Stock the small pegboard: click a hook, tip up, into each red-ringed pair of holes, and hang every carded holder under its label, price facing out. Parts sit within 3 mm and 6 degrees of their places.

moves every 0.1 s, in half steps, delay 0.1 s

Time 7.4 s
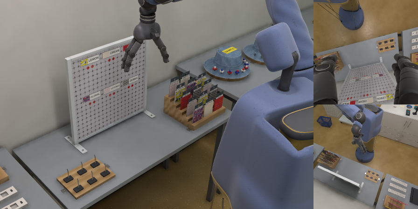C534 R497684605500600499410499456152t500408677i515590678m485590678e610593627

R500498497
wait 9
R503496497
R503490497e499492501
R500480497e497484503
R500472497e497476503
R500466497e497468503
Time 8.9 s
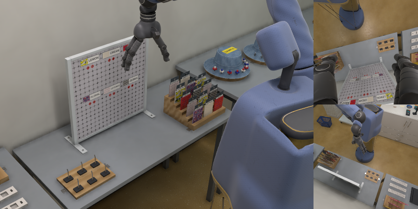C534 R497681605500600499410499456152t500408677i515590678m485590678e610590627

R501458499e499462501
R501450499e500458497
R500448497e500458494
R501454496e499460499
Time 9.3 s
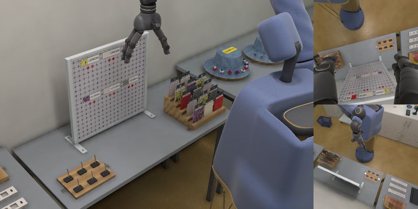C534 R497671605500600499410499456152t500408677i515590678m485590678e610580626

R501460496e497462503
R500458497e499462501
R501458499e499462501
R501458499e499462501
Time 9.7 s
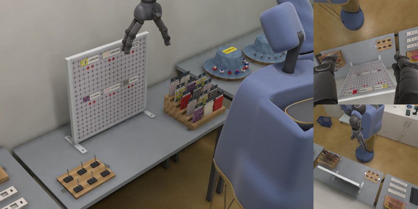C534 R497662605500600499410499456152t500408677i515590678m485590678e610571626

R500460497e497462503
R500460497e497462503
R500458497e497462503
R501456496e499462501
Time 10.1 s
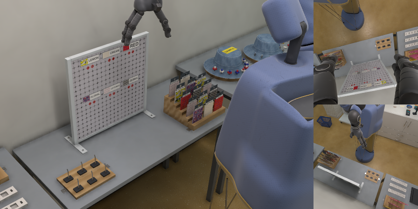C534 R497653605500600499410499456152t500408677i515590678m485590678e610562626

R501458496e499462501
R501460499e497462503
R501458499e499460501
R500458497e499462501
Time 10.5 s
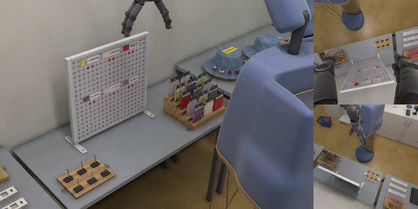C534 R497644605500600499410499456152t500408677i515590678m485590678e610554626

R501458496e499462501
R501460496e497462503
R500458497e497462503
R500458497e497462503
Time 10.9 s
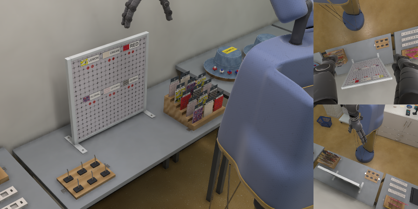C534 R497635605500600499410499456152t500408677i515590678m485590678e610545626

R500458497e499460501
R503456497e499460501
R503456497e499460501
R500458497e499460501
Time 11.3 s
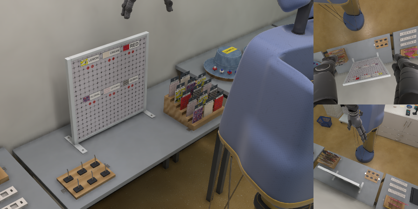C534 R497626605500600499410499456152t500408677i515590678m485590678e610535626

R500458497e497460503
R501460496e497462503
R501462496e497464506
R500468497e496466510
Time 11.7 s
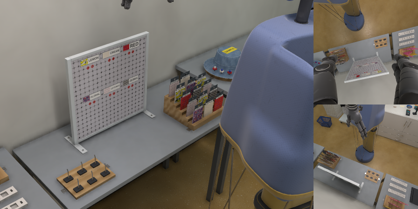C534 R497618605500600499410499456152t500408677i515590678m485590678e610529626

R501476499e496474507
R503488497e497488503
R501494496
hold
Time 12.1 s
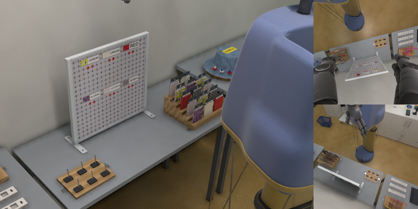C534 R497614605500600500410500456152t500408677i515590678m485590678e610523627

hold
hold
B499501501
B496505506
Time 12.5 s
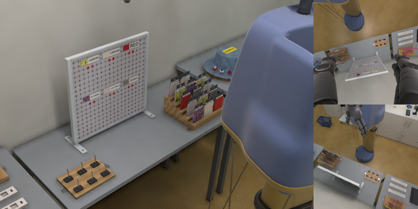C534 R497613605500600499410499456152t500408677i515590678m485590678e610523627

B491511515
B485518524
B479525533
B473530541
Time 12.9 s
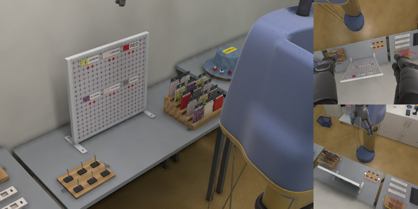C534 R489613587499600499413499450152t500408677i515590678m485590678e599523616

B468536548
B464540555
B460544560
B457547564
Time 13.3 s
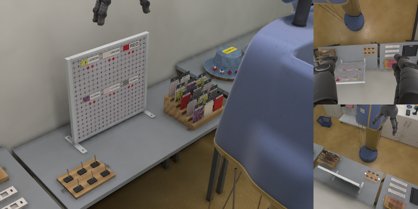C534 R476613548500600499421500438152t500408677i515590678m485590678e584523597

B455549568
B454550569
B454550569
B455549567
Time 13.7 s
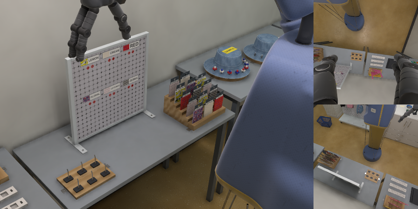C534 R467613481500600500438500422152t500408677i515590678m485590678e559523550

B456549566
B458546563
B462542558
B466537551
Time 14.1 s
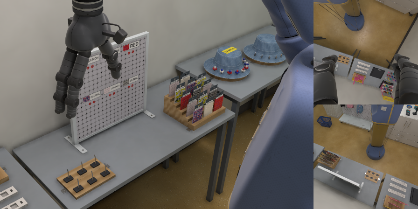C534 R471614424500600500454500411152t500408677i515590678m485590678e548523510

B470533544
B476527537
B482522529
B488515520
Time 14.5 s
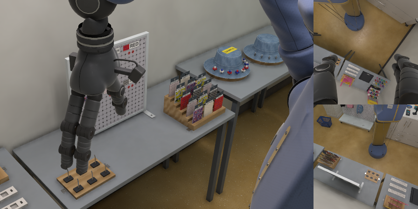C534 R479613392500600500465500406152t500408677i515590678m485590678e546523487

B493508510
hold
hold
hold
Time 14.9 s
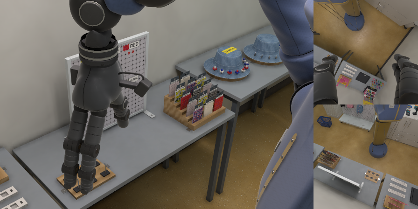C534 R481613388500600500466500406152t500408677i515590678m485590678e546523483

hold
hold
hold
hold
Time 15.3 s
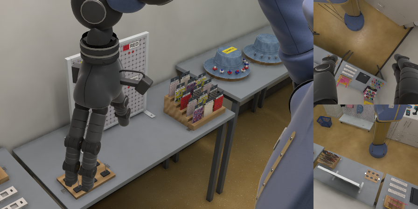C534 R481613387500600499466499406152t500408677i515590678m485590678e546523482

hold
hold
hold
E492499
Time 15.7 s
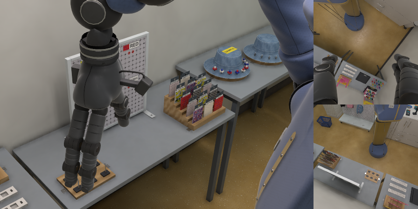C534 R481613388500600499466499406152t500408677i515590678m485590678e546523482

E470498
E437495
E404493
E380491
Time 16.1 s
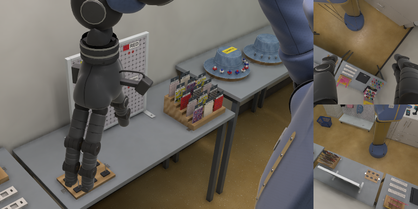C534 R481613387500600499466499406152t500408677i515590678m485590678e546523482

E370490
E376490
E397492
E430495
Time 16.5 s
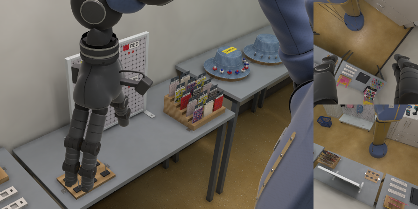C534 R481613388500600499466499406152t500408677i515590678m485590678e546523482

hold
hold
hold
hold
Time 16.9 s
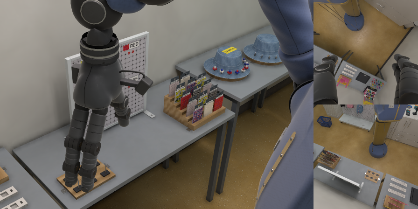C534 R481613388500600499466499406152t500408677i515590678m485590678e546523482

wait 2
R500498500t500501500i500499500m500499500
R491502508498496506500t500509500i500491500m500491500
R475506521494492511500t500512500i500488500m500488500
R448512543488488518500t500511500i500489500m500489500
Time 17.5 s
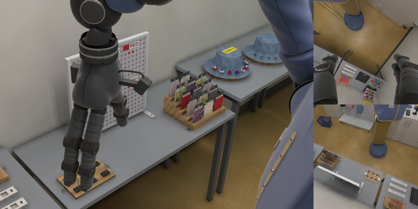C534 R479614389497600498468497405149t500413677i515585679m485585679e545523487

R425520563483482528500t500509499i500490499m500490499e476522614
R407528579480480535500t500507500i500489500m500489500e478530641
R401534587477482538500t500506500i500489500m500489500e477544655
R398542593475486541500t500506500i500488500m500488500e478560663
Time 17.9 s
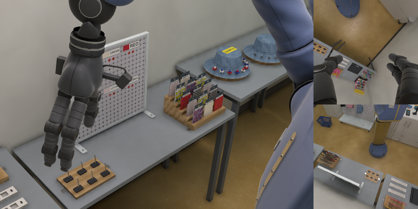C534 R460619403478596484483480403123t500425677i515571678m485571678e539530515

R397550595474492543500t500507500i500489500m500489500e479574665
R401558595472498542500t500507500i500489500m500489500e481586659
R403570597473504540500t500508500i500489500m500489500e482600652
R410578597472512539500t500508500i500488500m500488500e482612639
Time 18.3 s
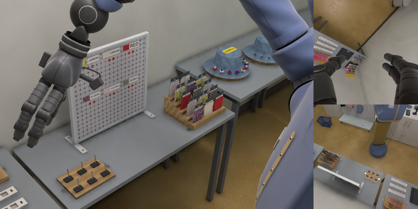C534 R436631424452580465497459409102t500433677i515558678m485558678e535547548

R419584596471518536500t500509500i500488497m500488497e484620630
R430584592472524532500t500509499i500488491m500488491e485622613
R440588588472530529500t500509500i500488486m500488486e484624597
R453590582473534524500t500509500i500488485m500488485e485622580
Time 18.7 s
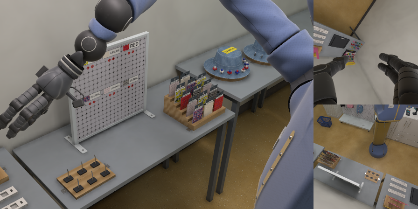C534 R417649445429558460496440420076t500443677i515542673m485542673e532572571

R462590577474536520500t500512494i500489490m500489490e485618564
R468588572475538516500t500512490i500491495m500491495e483612550
R475588570474538513500t500512485i500498498m500498498e483608540
R483588566476540511500t500512486i500497499m500497499e484602530
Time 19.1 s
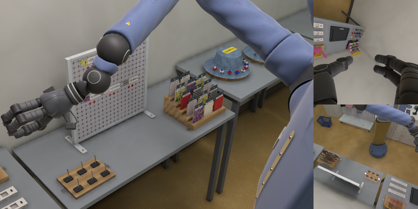C534 R409665461415543470487426434052t500456672i515530661m485530661e529589580

R488586564475540509500t500510491e483600522
R492586562477540507500t500508496i500498500m500498500e482592514
R497584562477540507500t500497504i500497499m500497499e484590510
R502582558476540504500t500505501i500490497m500490497e487596510
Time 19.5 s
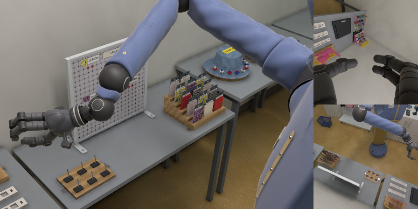C534 R405687479406533492473413458036t500470658i515528660m485528660e525614586

R505582558476540501500t500500499i500500501m500500501e487604510
R508580557477540500500t500504497i500502501m500502501e495614509
R511580557480540499500e498618503
R513574551480536499500e506620505
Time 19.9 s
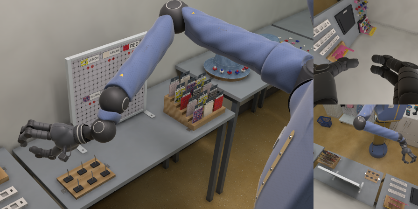C534 R406706494407533514465408484033t500471658i515526660m485526660e524638588

R514564544481532498500e515626507
R514560544484530498500e523632506
R515558542484528498500
R516556541485526496500
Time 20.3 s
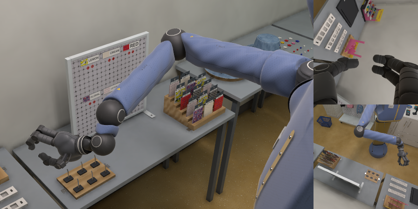C534 R408719504412538528462408503034t500471658i515527660m485527660e527660589

R518556542487526497500
R519556543487524497500
R520554546485524496500
R523556549485524493500
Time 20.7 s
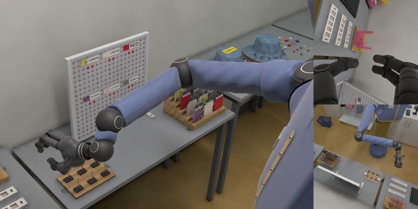C534 R412734517421546541461411524034t500471658i515527660m485527660e541696587

R525560553485524493500
R526560554487522494500e546570483
R528564561486522492500e548570482
R531566568484520488500
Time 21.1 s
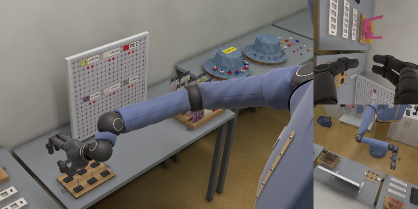C534 R418749530432556547461418541034t500471658i515527660m485527660e553718582

R534572576484520485500
R539572587485516483500
R543576598485512480500e559564465
R545576604484508475500e544560464
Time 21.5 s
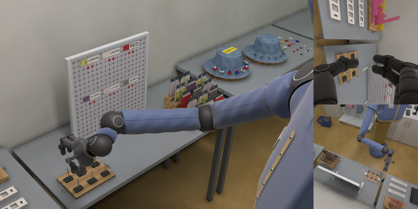C534 R425764547445568548458428555034t500471658i515527660m485527660e566734575

R542570605485502473500e527542466
R538558597487496474500e515532468
R532540579492494478500e506530464
R525524555495494483500e498526460
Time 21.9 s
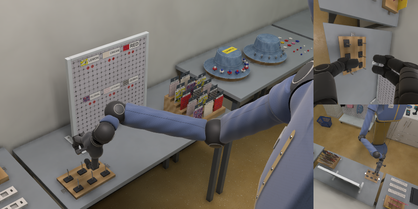C534 R436782572461584538445446564034t500471658i515527660m485527660e574747564

R516512531499494489500e494516472
R509502515499498494500e492504488
R503496502500500497500e496498499
Re499494507
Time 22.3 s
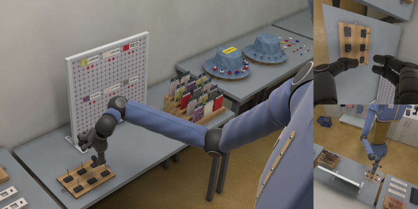C534 R439786579466588534439452564034t500471658i515527660m485527660e573750559

hold
hold
hold
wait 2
R501492496
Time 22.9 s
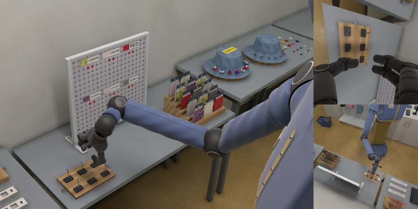C534 R439786579466588534439452563034t500471658i515527660m485527660e573750559

R502490494
hold
hold
hold
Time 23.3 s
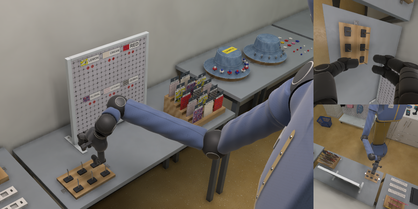C534 R439785579467588534439452563034t500471658i515527660m485527660e572750557

R494502488e498502496
R486510476500500497500e492510478
R475524457497500495500e484514462
R465534444494500495500e478510460
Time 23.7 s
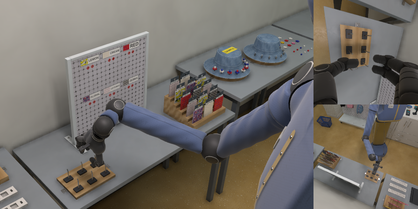C534 R435789574469589532438455564034t500471658i515527660m485527660e570753550

R458544436493500492500e466502465
R458548441490500490500e450490470
R469548462484500485500e435486453
R484546485478500480500e430486434
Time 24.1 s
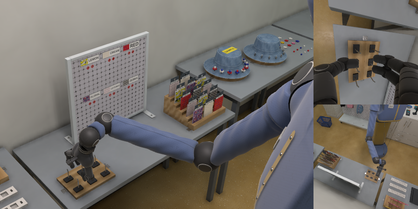C534 R427800563477594524434467568034t500471658i515527660m485527660e559753539

R495546493475500477500e427480432
R500544497477500477500e430472453
R500536497481500479500e441468474
R501526498485500483500e454468497
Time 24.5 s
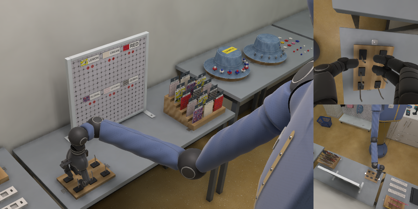C534 R426810562492599508431489571034t500471658i515527660m485527660e547750527

R502516501490500490500
R500508500495500493500
hold
hold
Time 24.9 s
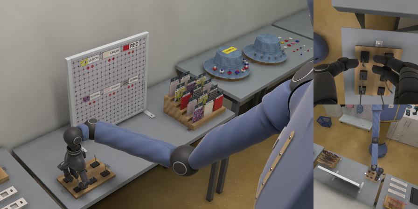C534 R426815562500600500430500572034t500471658i515527660m485527660e539745525

hold
R502496497
hold
hold
hold
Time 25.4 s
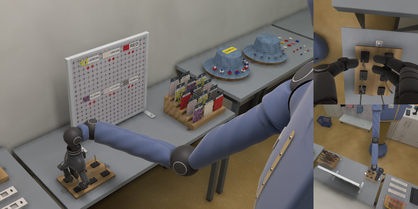C534 R426815562500600501430500572034t500471658i515527660m485527660e539745525

hold
R502506497500502500500
R502518497
R503526500498502499500
R503528500
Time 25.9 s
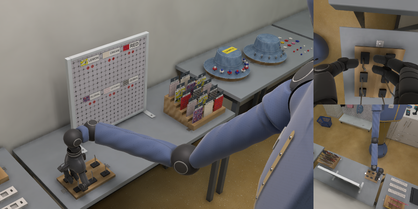C534 R427818562500600500431500572034t500471658i515527660m485527660e540745527

R503522500
R502514497
hold
R502498497
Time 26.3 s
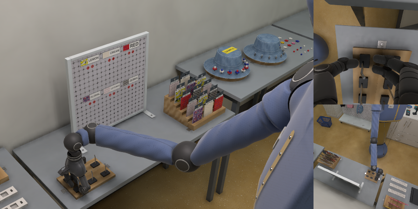C534 R427823562501600500431501573034t500471658i515527660m485527660e541745531

Rt500504500i500496500m500496500
Rt500505500i500495500m500495500
Ri500495500
Rt500503500i500495500m500495500
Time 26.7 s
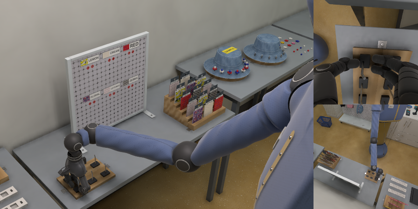C534 R427823562501600500431501573027t500475658i515524660m485524660e542745531

Rt500502500i500495500m500495500
Rt500502500i500495500m500495500
Rt500498500i500495500m500495500
Rt500500499i500499499m500500499
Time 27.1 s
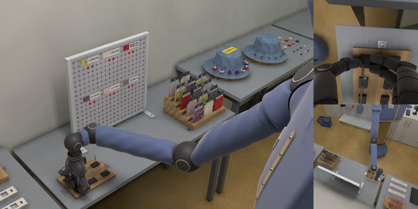C534 R427823562500600500431501573021t500476659i515519660m485519660e542745531

Rt500502498m500500499
hold
Rt500504499i500499500m500498500
hold
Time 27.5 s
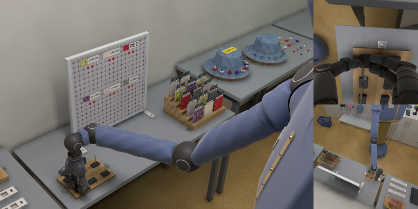C534 R427823562500600500431501573021t500476658i515519660m485519660e542745531

Ri500498500
R502494497m500497499
R501488498
R501478498
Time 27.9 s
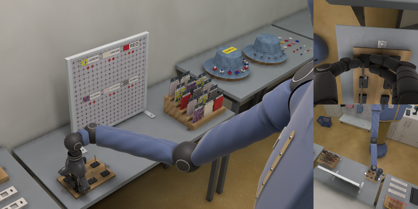C534 R427822562500600500431501573021t500476659i515519660m485519660e542745530

R501466496503500502500
R502458494505500507500
R504450495513500513500
R505446497522500520500
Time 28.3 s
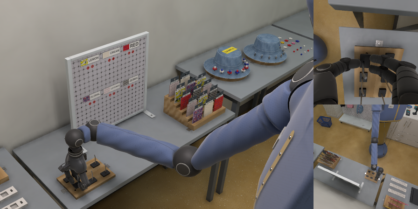C534 R427814562495600505432493573021t500476659i515519660m485519660e545749526

R505442494527498524500
R505438497529498525500
R508434509527498527500
R514434524526498525500
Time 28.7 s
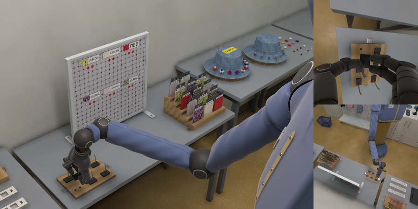C534 R427800564476594526435465568020t500476659i515519660m485519660e563756538

R521430545526498525500e588486618
R524426563524500524500e592476619
R527426570521500525500e589464619
R526428567521498525500e582450621
